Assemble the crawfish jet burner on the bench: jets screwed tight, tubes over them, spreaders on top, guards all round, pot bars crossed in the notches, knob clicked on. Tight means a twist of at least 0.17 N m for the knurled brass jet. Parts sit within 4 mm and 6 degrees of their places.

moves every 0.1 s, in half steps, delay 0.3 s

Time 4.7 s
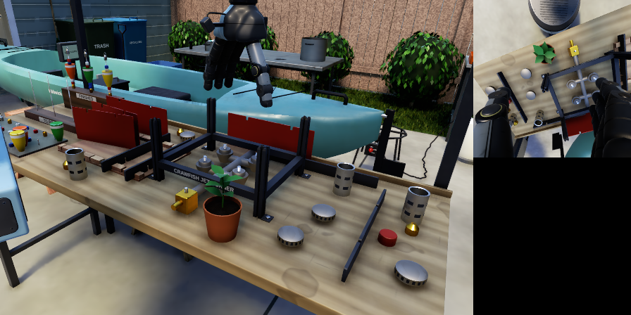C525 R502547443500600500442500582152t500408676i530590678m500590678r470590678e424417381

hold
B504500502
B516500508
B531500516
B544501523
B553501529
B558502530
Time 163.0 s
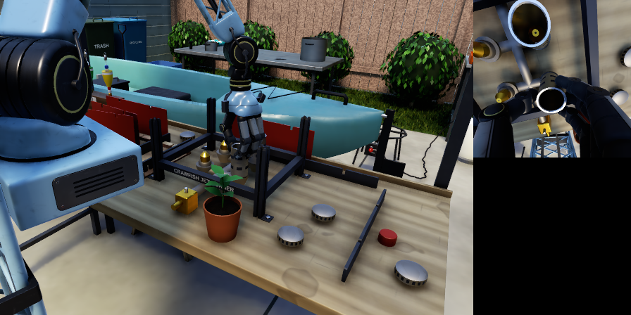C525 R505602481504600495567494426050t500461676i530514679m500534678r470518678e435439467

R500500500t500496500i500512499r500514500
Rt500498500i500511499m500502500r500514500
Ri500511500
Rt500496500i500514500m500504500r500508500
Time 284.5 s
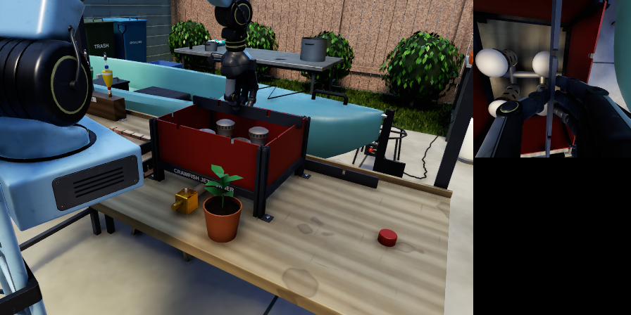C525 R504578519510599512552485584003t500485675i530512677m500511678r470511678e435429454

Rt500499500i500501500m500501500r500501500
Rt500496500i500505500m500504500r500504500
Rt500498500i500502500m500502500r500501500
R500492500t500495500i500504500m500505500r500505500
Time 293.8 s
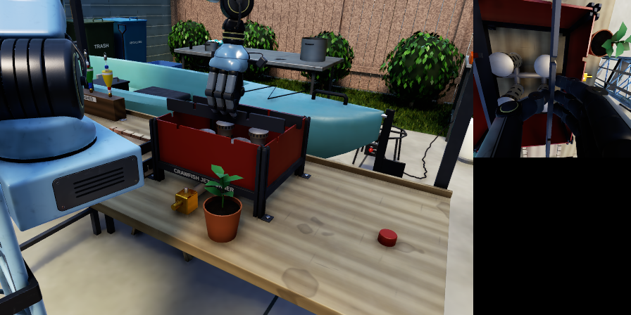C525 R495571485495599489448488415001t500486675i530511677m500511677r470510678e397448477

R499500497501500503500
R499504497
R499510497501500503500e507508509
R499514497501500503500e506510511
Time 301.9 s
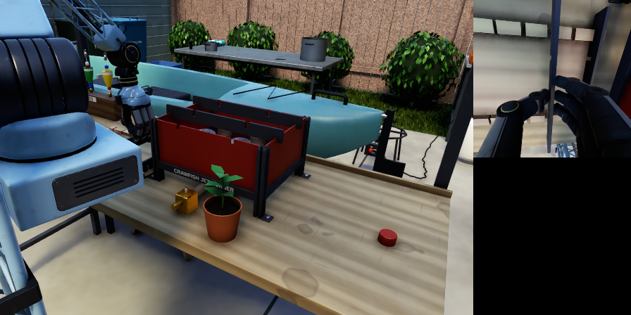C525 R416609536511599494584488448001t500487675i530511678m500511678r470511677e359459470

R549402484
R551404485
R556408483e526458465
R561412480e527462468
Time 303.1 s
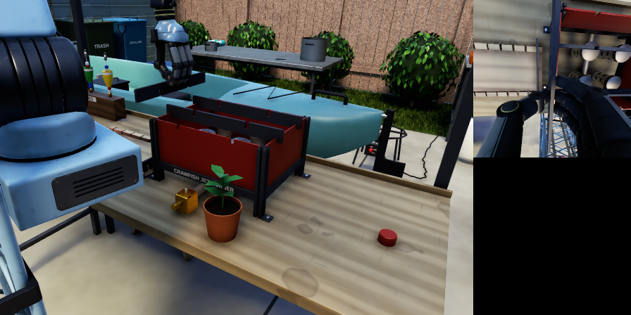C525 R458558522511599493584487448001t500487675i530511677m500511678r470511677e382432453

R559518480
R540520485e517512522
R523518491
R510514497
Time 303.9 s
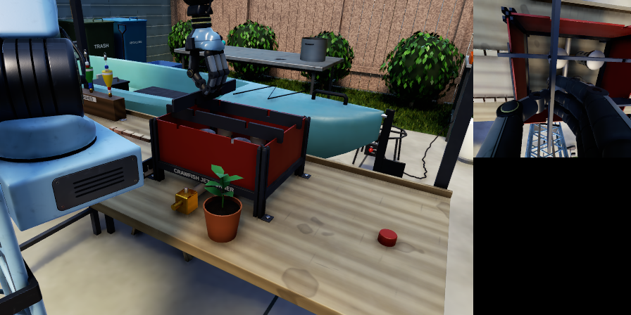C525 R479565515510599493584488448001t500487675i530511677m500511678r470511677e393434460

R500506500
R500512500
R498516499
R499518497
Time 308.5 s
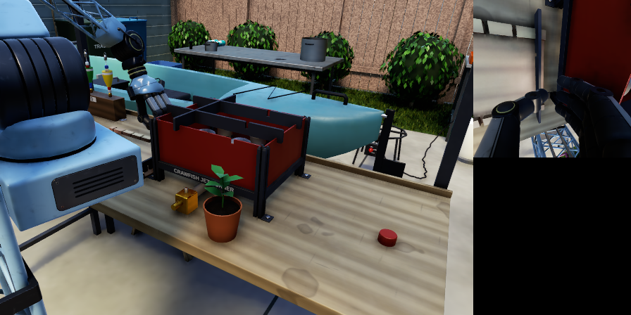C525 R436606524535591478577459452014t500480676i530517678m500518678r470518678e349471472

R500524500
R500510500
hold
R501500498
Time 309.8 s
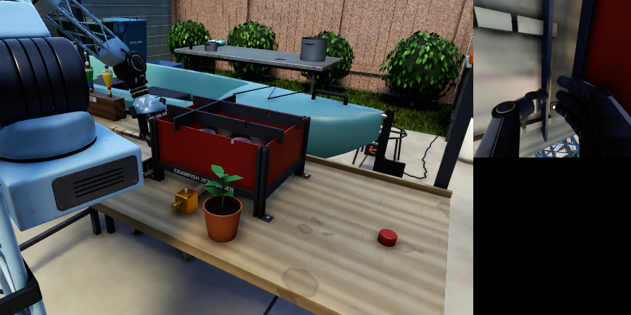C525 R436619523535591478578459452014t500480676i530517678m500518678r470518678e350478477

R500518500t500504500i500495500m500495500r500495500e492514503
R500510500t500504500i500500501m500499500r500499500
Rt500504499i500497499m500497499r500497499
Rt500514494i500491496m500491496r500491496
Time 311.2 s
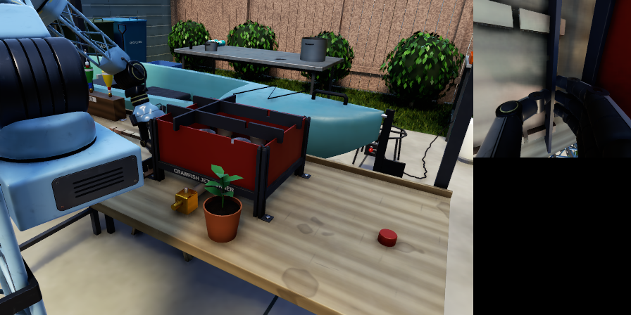C525 R435625524534591479578459452002t500487674i530512677m500512677r470512677e349482480

R501432498
R498412499
R497396501
R500390500
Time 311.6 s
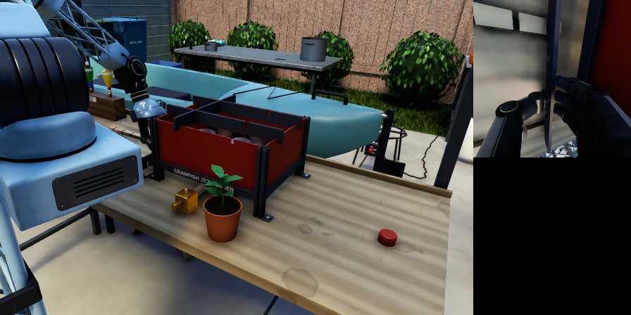C525 R436618523534591479578459452001t500486675i530511677m500511677r470511677e349476476

R502388501e497446452
R502386501
R503386499
R508390497
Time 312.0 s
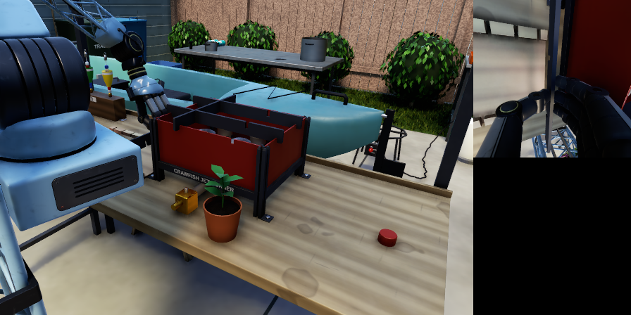C525 R435596524534592479578460452001t500486675i530511677m500511677r470511677e349463466

R520400493500500500500
R535410488501500503500
R555430478500500504500
R573448470502500505500e547460490
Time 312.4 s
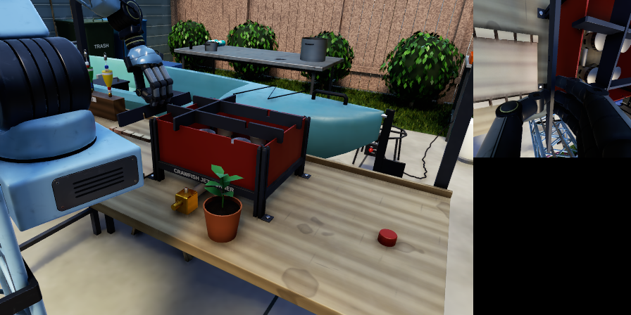C525 R437570523534592479578460452001t500486675i530511677m500511677r470511677e352451456

R590468466504500506500
R596482462503500508500
R603492460503500508500
R606496459506500507500
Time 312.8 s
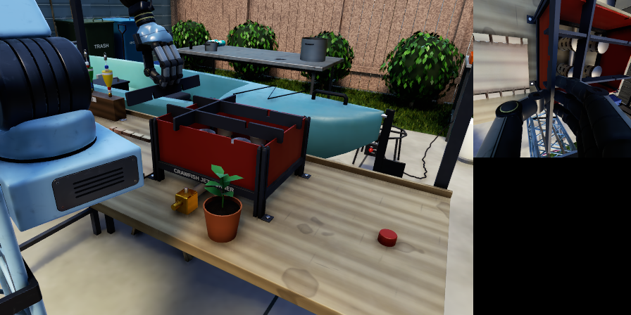C525 R449559518531593481579464451001t500486675i530511677m500511677r470511677e362441452

R604496458506500507500
R604494458505500508500
R604496458505500508500
R604496458506500507500
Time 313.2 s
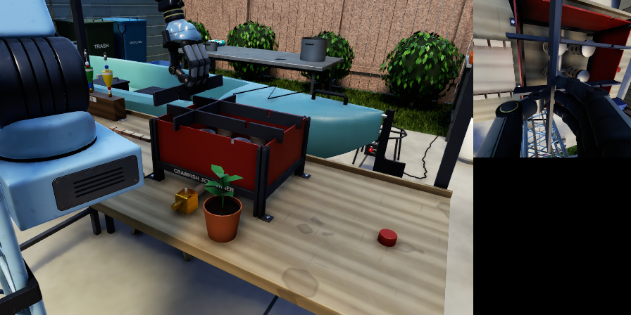C525 R474558508525596485581471450001t500486675i530511677m500511677r470511677e380434454

R599496460504500506500e568498517
R596496462504500506500e564504522
R587502467504500506500e568504519
R583510467504500506500
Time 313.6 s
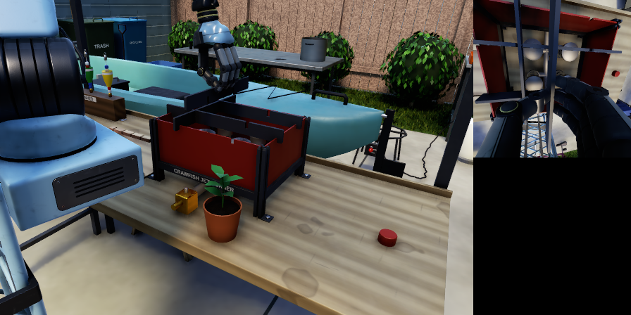C525 R494558500519597488583477449001t500486675i530511677m500511677r470511677e398431457

R566516472505500504500
R548520480
R526518488502500501500
R510514495
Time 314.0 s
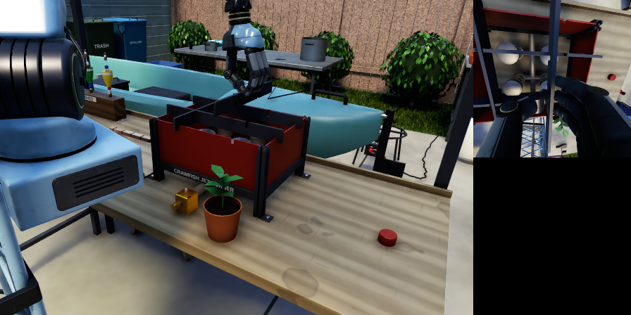C525 R514561492513599491584484448001t500486675i530511677m500511677r470511677e413432461

R503506499
R498500499
hold
hold
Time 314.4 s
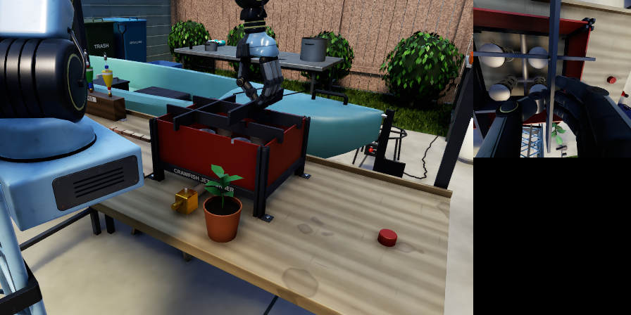C525 R518565491513599491584485448001t500486675i530511677m500511677r470511677e417434463

R501498498499500497500
R501500498496500494500
R499502497497500492500
R499504497497500492500
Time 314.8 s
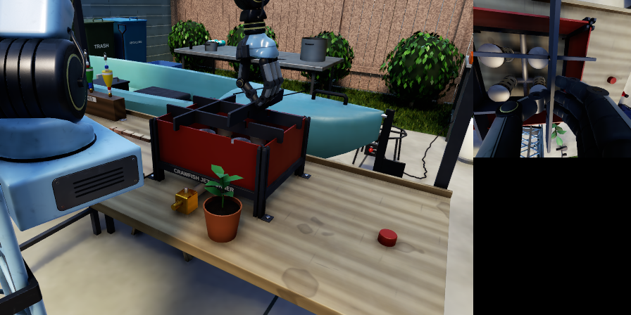C525 R518565491513599491584484448001t500486675i530511677m500511677r470511677e416434463

R499506497
R500508500
R500512500
R501516498
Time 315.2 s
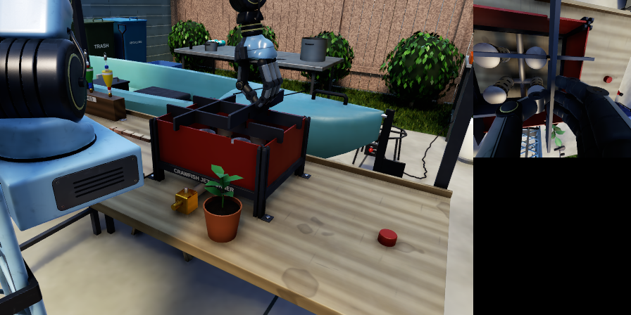C525 R518566490518598489583479449001t500486675i530511677m500511677r470511677e413435465

R501518498
R500518500
R500518500r500487495
R498518499
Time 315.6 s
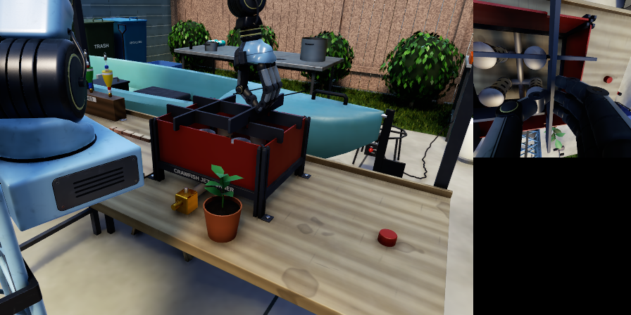C525 R518570490518598489583478449001t500486675i530511677m500511677r470511677e415437467

R498518499
R500516500
R500510500
R498506499
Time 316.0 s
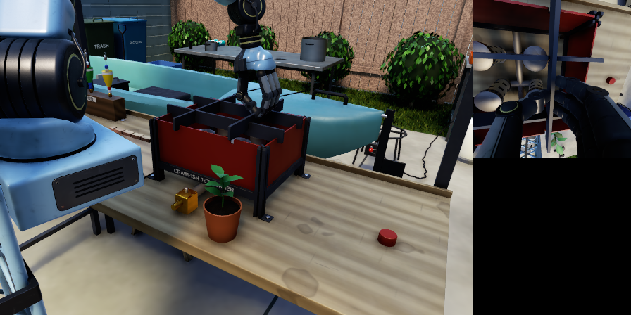C525 R518575490518598489583478449001t500486675i530511677m500511677r470511677e416439469

hold
hold
hold
R501502498t500514493i500493497m500493497r500493497
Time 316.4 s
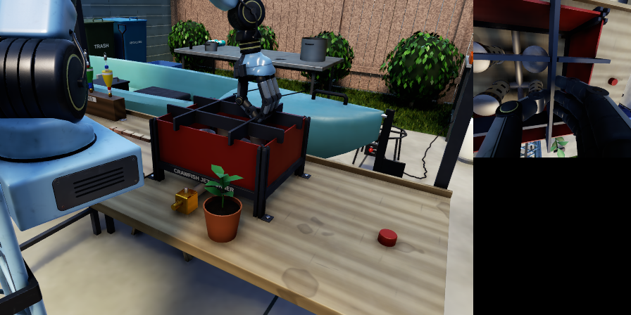C525 R518577490518598489583478449001t500486675i530511677m500511677r470511677e417440470

R501504498t500499500i500499500m500499500r500499500
Ri500501500m500501500r500501500
hold
Rt500500499i500501500m500501500r500501500
Rt500499500i500501500m500501500r500501500
Rt500497500i500504500m500504500r500504500
R500500500t500497500
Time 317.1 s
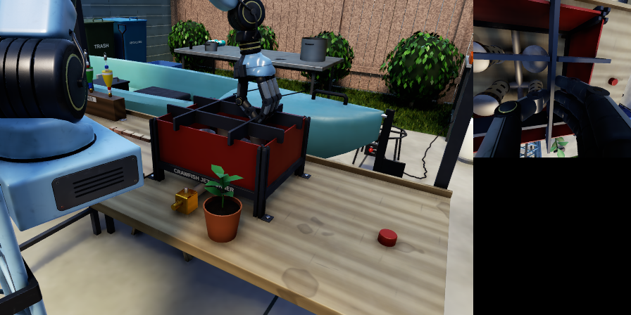C525 R518578490518598489583479449006t500484675i530513677m500513678r470513677e417440470

R500492500t500497500i500502500m500502500r500502500
R500484500t500499500i500502500m500502500r500502500
R500472500
R500460500t500499501
R500450500i500501501r500501501e481486482
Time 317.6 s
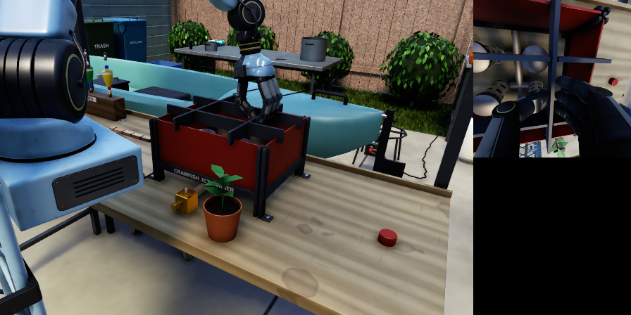C525 R518577490518598489583478449012t500481675i530516677m500516678r470516677e417439469

R501446498m500501501
R500448500
R500456500m500501500
R500468500
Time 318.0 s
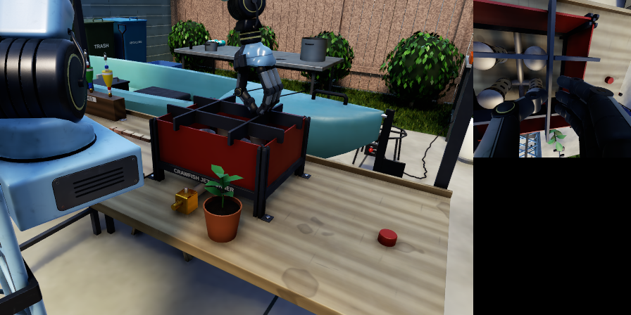C525 R518566490518598489583479449014t500480676i530518678m500517678r470518678e413435465

R500480500
hold
hold
hold
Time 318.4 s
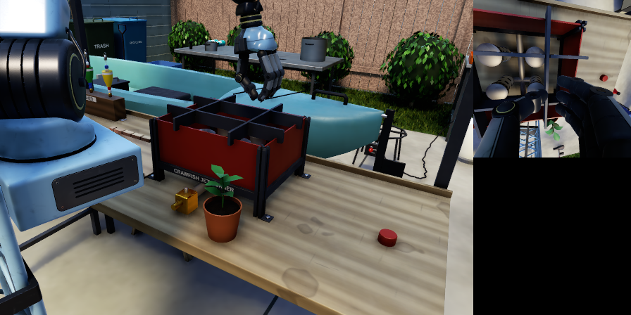C525 R518559490518598489583478449015t500480676i530518678m500518678r470518678e411433461

hold
B496500500
B485500500
B470500499
B456500498
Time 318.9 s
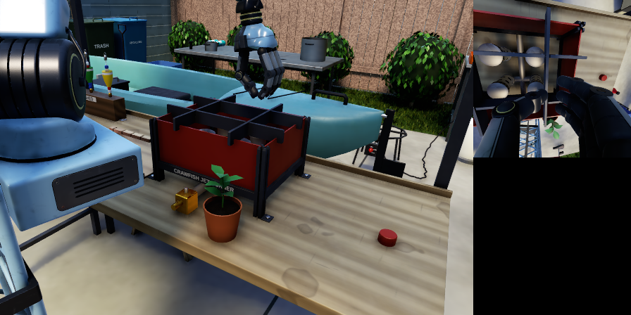C525 R518558490518598489583478449015t500480676i530518678m500518678r470518678e411433461

B447500498
B444500498
B447500499
B454500499
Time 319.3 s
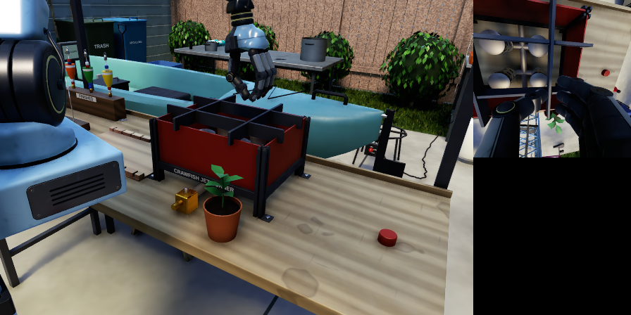C525 R507558480518598489583478449015t500480676i530518678m500518678r470518678e399433449

B465500499
B480500499
hold
R505502504
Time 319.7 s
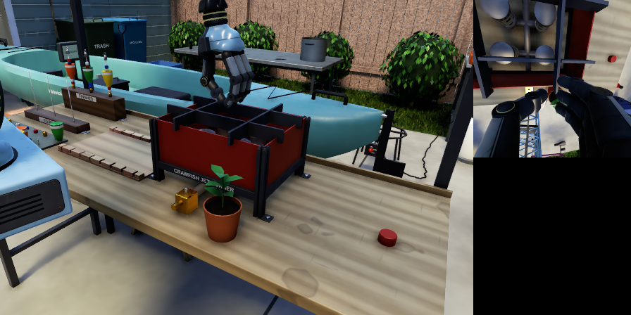C525 R491558464519598489583478449015t500480676i530518678m500518678r470518678e385433435

hold
hold
hold
hold
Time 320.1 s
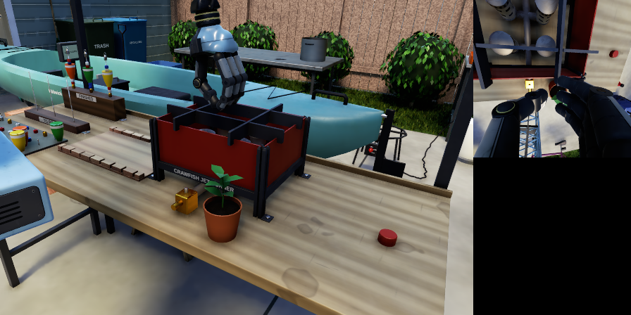C525 R491558463518598489583478448015t500480676i530518678m500518678r470518678e384433434

hold
hold
R508500497t500498500i500502500m500501500r500502500
R517502494500498500500t500495500i500505500m500505500r500505500
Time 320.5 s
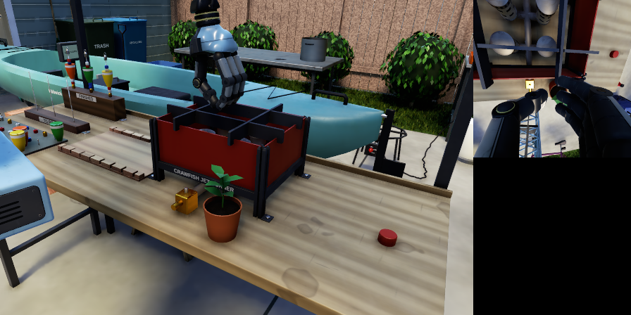C525 R490558463518598489583478449015t500480676i530518678m500518678r470518678e384433434

R535504488501494503500t500492500i500508500m500508500r500508500
R550508481500492504500t500490500i500510500m500510500r500510500
R570514473500490504500t500488500i500511500m500511500r500511500e559516518
R582520469500488504500t500488500i500511500m500511500r500511500e571520521
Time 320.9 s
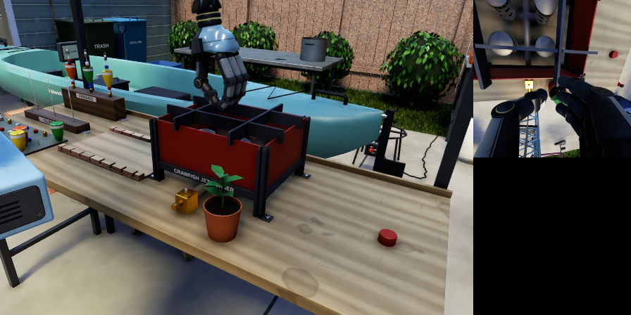C525 R493559462518598489584479450021t500477676i530521678m500521678r470521678e387433434

R587520467502488505500t500492500e583518512
R590522466502488505500
R591524464502488505500
R593528465502486505500
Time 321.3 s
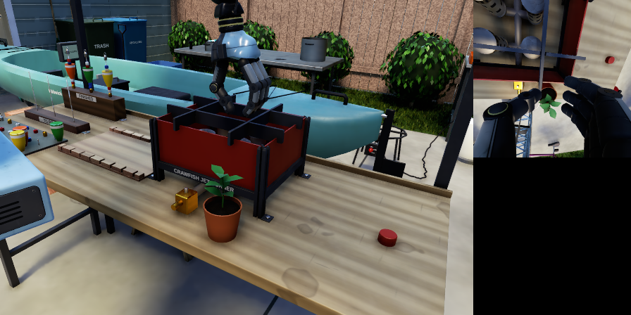C525 R510563455515598490589483457049t500463676i530535678m500535678r470535678e402437438

R595530465503486503500
R595536464503486503500
R593544465503488503500
R592552467503488503500
